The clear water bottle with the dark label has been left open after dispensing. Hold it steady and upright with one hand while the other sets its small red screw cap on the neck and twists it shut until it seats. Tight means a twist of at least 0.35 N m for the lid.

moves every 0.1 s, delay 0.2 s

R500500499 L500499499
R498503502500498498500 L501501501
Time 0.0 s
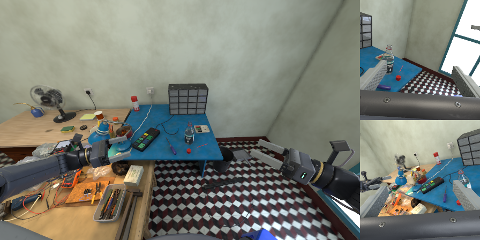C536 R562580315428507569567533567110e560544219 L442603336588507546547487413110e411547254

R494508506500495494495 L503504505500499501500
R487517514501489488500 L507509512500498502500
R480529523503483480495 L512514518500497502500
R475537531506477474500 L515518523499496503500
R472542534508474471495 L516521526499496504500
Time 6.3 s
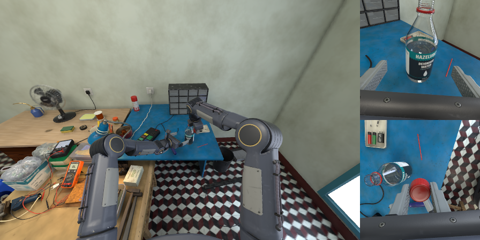C536 R525628392513594530541523412033e555561305 L506664411565531569573500432110e435594321

R500497499 L501500500
hold
hold
L500499499
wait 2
R499500499
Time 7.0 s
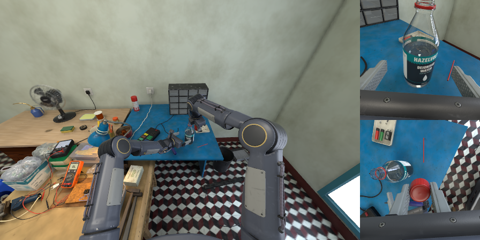C536 R526626392513594531545522414033e555561305 L507665412565531570573500432110e436595322

hold
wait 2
L511504510
L522509522500500500492
L529513529
L528512529500500500488
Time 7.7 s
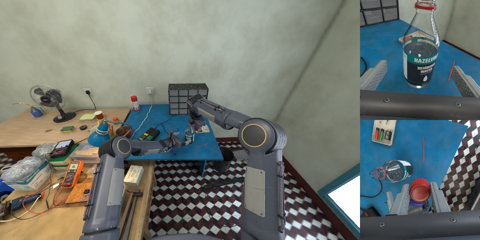C536 R525626392514594531545522414033e555561305 L511667417565531570573500432110e440600324

L522510522
L515506514500500500469
L507501506
hold
hold
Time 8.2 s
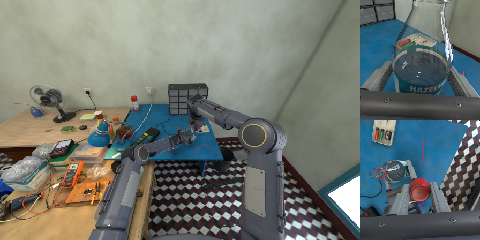C536 R525626392513594531545522413033e555561305 L521671427565531569573500432077e453612326

L500499497
R497500501499497499500 L500495492
R494500502498493498500 L499492484501502500492
R488502505495486497500 L498490470501504500500e479479497
R483504507493480497500 L499491457500506500500e476474495
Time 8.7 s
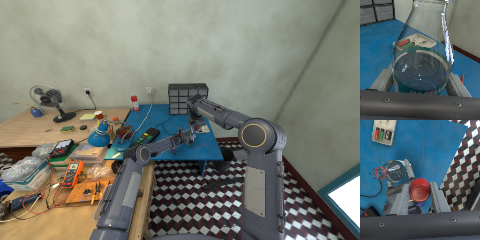C536 R525627392513594530548521415033e554562306 L521671425565531569573500431073e450610326

R481511508491475496500 L500496453500506500500e480476494
R482516508491473496500 L500502456501506500500
R488516505493478497500 L500506469500505500500
R495513501495484498500 L499506482
R499506499498492499500 L500502491
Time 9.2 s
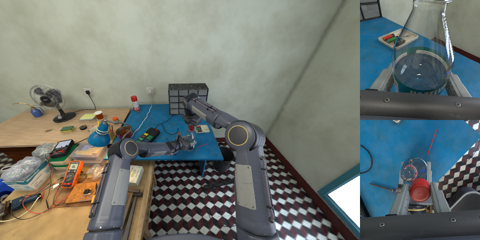C536 R516632397509597521579506439033e548572316 L521670405571531563566500425073e441599323

R500501499500497500500
L501500498
hold
R501500499 L500500499
R502504499
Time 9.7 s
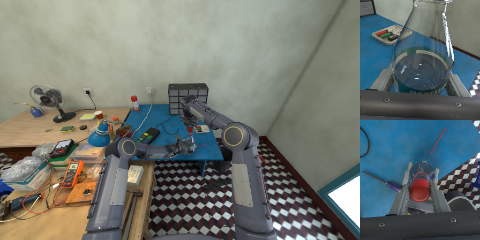C536 R515635397508598519585503448033e548573317 L521671402572531562565500424073e440599323

R503508500
R503507502 L500500499501500500500
R502503502499500500500
R501501501495500502500
R500503500492500504500
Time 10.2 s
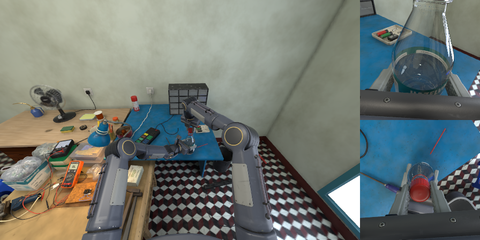C536 R517637398508598519585503448033e549575318 L521671402572531562565500424073e440599323

R500505500490500505500
R500507499489500505500
R500507498492500503500
R500507498495500502500
hold
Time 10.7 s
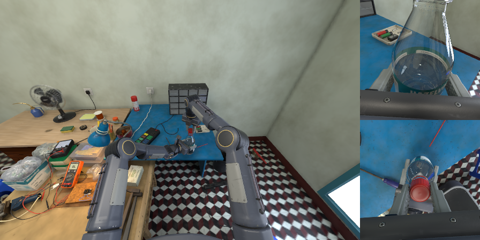C536 R517640398501600503585501447033e545586324 L521671402572531562565500424073e440599323

R501501498
hold
hold
R501501498499508500500
R500501498499519500500
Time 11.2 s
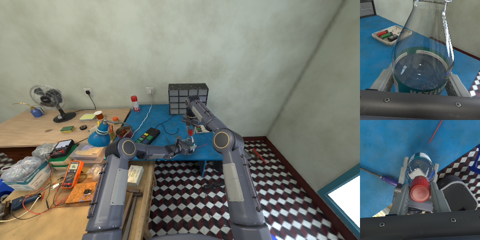C536 R517641398500600500585500447033e544587324 L521671402572531562565500424073e440599324

R500501498500533500500
R500501498500546500500
R501501498499553500500
R500501499499556500500
R500501498500557500500
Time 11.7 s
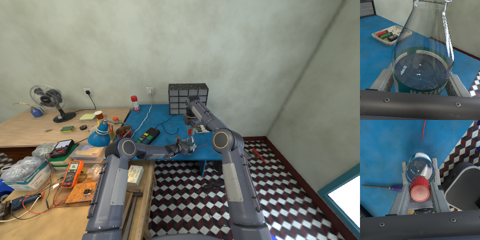C536 R517641398500600500536500407033e543587324 L521671402572531562565500424073e440599324

R500501498500557500500
R500501498500556500500
R500501499500557500500
R500501499500557500500
R501501499500557500500e499505502
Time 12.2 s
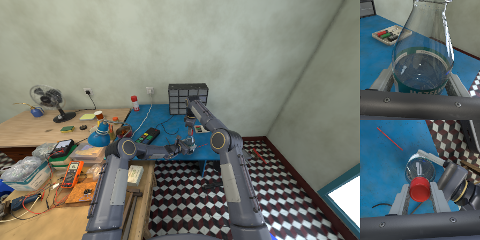C536 R517641398500600500448500415033e541586324 L521671402572531562565500424073e440599324

R501501499500556500500
R501501499500557500500
R501501499500556500500
R501501499500556500500
R501501499500555499500
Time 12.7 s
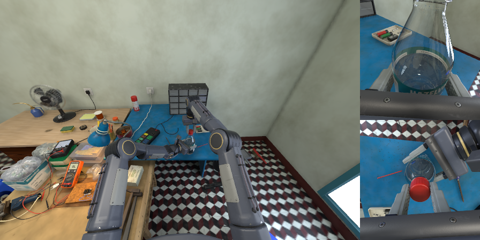C536 R517641398500600499400500502033e540586324 L521671402572531562565500424073e440599324

R500501499500555499500
R500501499501557499500
R501501498501557499500
R502501499500556500500
R501501499500555500500
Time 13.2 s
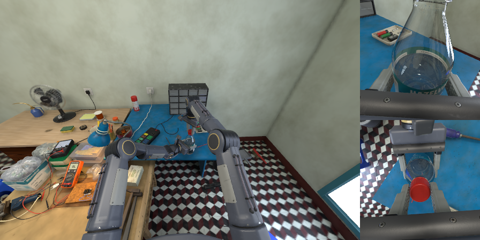C536 R516641398500600500450500586033e539585323 L521671402573531562565500424073e440599324

R501501499500553499500 L500500499500500500500
R501501498500550499500
R501501498500542499500
R501501498500535499500
R501501499500525499500
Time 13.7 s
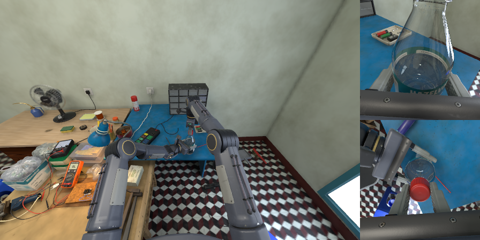C536 R517642398499600500540500592033e537584322 L521671402573531561564500423073e440599323

R501501499500516500500
R501501499500509500500
L500500500500498500504
R501501499
hold
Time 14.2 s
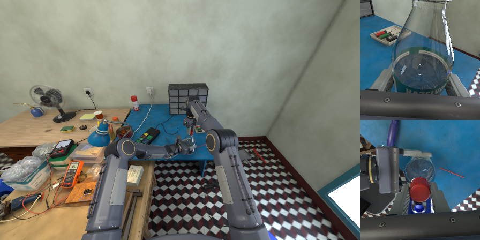C536 R516642398499600500566501575033e537584322 L521671402573531561564500423071e440599324

hold
hold
hold
hold
R501501499500513499500
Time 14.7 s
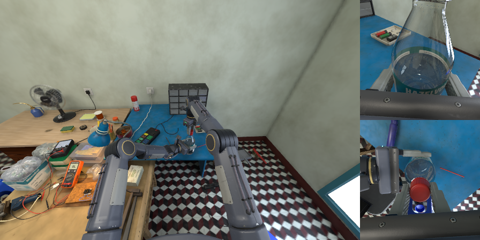C536 R517642398499600500566501575033e537584322 L521671402573531561564500423072e440599324

R501501499500523499500
R501501499500518499500
R501501499500510500500 L499499500
hold
hold
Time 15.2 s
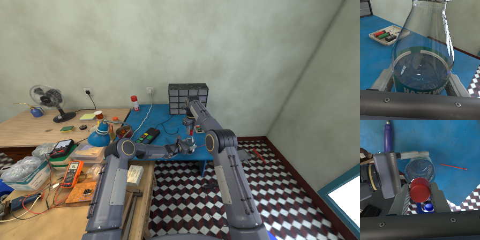C536 R516642398500600499579500562034e536584322 L521671402574531559562500422071e439600324

R501501499500504500523
hold
hold
hold
hold
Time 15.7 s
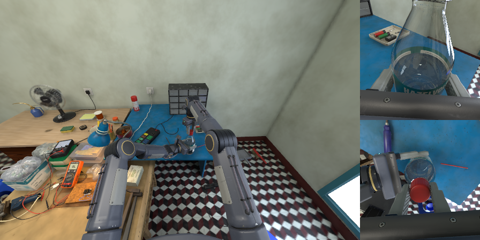C536 R517642398500600499580500560045e536585322 L521671402573531561564500423071e440599323

R500499498 L500499499
R500496498
R501490497
R503482495504500500500
R507476492509500502500
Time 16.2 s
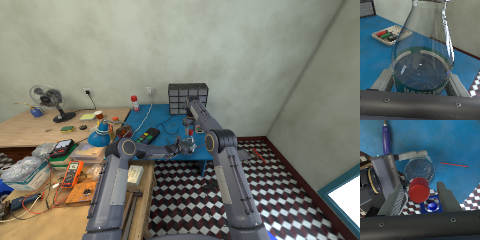C536 R517641398500600499581501559056e536584322 L521671402572531562565500424071e440599323

R510473488513500503500e524450469 L500499500
R515477483515500503500 L500496505
R517482478515499503500 L500492511500499500500
R521487473515500503500 L501490523500497500500
R521491472515500503500 L502491536500494500500
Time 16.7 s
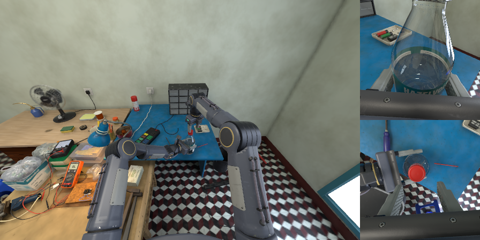C536 R522630392496598519581492558056e548559304 L521671404572531562565500424071e440600324

R518495476513500503500 L501495543500493500500
R512498483509500502500 L499500543501493499500
R506500491504500501500 L499504533501495499500
L499506521500497500539
R500499498500500500500 L500503509
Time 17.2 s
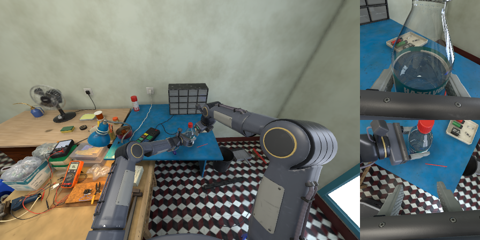C536 R531626382491591541582483555056e558548286 L521670423566531568572500431071e449611326

hold
L499500499
hold
hold
hold
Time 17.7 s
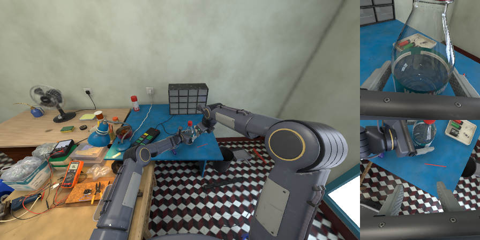C536 R531626381491591541582483555056e559548286 L521671428565531569573500432107e452613327

hold
hold
hold
L499499498
hold
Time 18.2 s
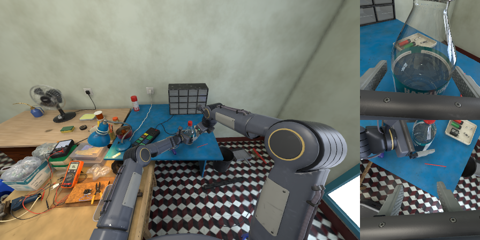C536 R531626381491591541582483555056e559548286 L521671428565531569573500432110e452613327

hold
L499499498
hold
hold
L497498495
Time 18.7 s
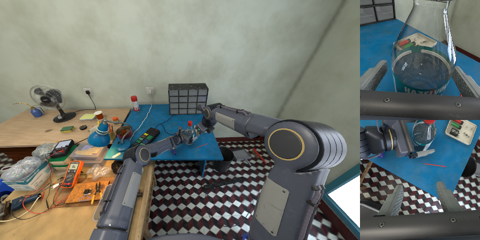C536 R531626381491591541582483555056e559548286 L521671427565531569573500432110e452613327

L492495490
L483490482
L474485472e464472494
L470481466e463464489
L469479465e468462486
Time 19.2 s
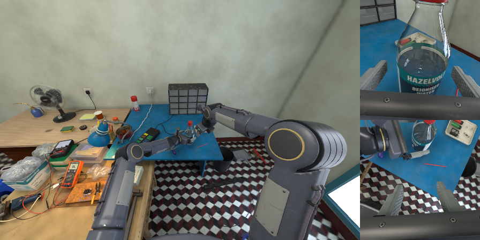C536 R531626381491591541582483555056e559548286 L513667419565531570573500432110e441605325

L474481470
L481486478
L489491487
hold
L500498498
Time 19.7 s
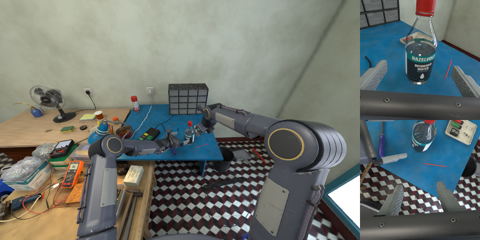C536 R531627382491591541582483555056e559548286 L502660408565531570573500432110e429590319

hold
hold
L500499499
hold
hold
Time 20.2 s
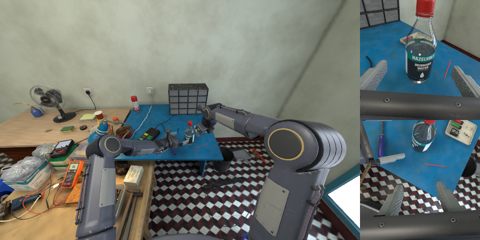C536 R531627382491591541582483555056e559548286 L502660407565531569573500432110e429590319

hold
hold
hold
hold
hold
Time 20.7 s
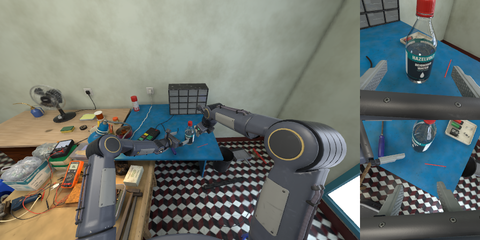C536 R531627381491591541582483555056e559548286 L502660407565531569573500432110e429590319

done
